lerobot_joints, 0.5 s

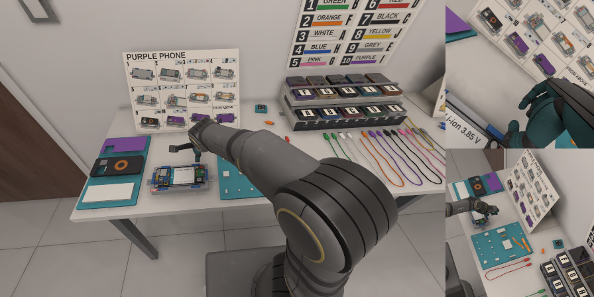R joints -74 5 -46 117 -17 27 45, 450 201 49, -4 13 -99, 100 -1 -4, 11, tips 14 22 91, 14 57 92, 5 37 62. Torso joints 385. Base. Head -5 48. Camera 18 152 555, 67 -6 -74, -9 -100 0
{"j1.pos": -73.9, "j2.pos": 4.7, "j3.pos": -46.1, "j4.pos": 116.9, "j5.pos": -16.5, "j6.pos": 27.2, "j7.pos": 45.0, "grip.pos": 14, "thumb_x.pos": 14.3, "thumb_y.pos": 22.5, "thumb_z.pos": 90.9, "index_x.pos": 14.4, "index_y.pos": 56.6, "index_z.pos": 91.8, "middle_x.pos": 5.4, "middle_y.pos": 36.5, "middle_z.pos": 62.3, "t1.pos": 384.7, "forward.pos": 0.0, "left.pos": 0.0, "turn_left.pos": 0.0, "pan.pos": -4.9, "tilt.pos": 48.0}

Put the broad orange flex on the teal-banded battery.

{"j1.pos": -46.1, "j2.pos": 9.0, "j3.pos": -43.7, "j4.pos": 112.5, "j5.pos": 16.6, "j6.pos": 26.1, "j7.pos": -7.5, "grip.pos": 15, "thumb_x.pos": 14.4, "thumb_y.pos": 22.4, "thumb_z.pos": 91.0, "index_x.pos": 14.0, "index_y.pos": 56.5, "index_z.pos": 91.8, "middle_x.pos": 5.4, "middle_y.pos": 36.7, "middle_z.pos": 62.0, "t1.pos": 384.7, "forward.pos": 0.0, "left.pos": -0.2, "turn_left.pos": 0.0, "pan.pos": -5.1, "tilt.pos": 48.0}
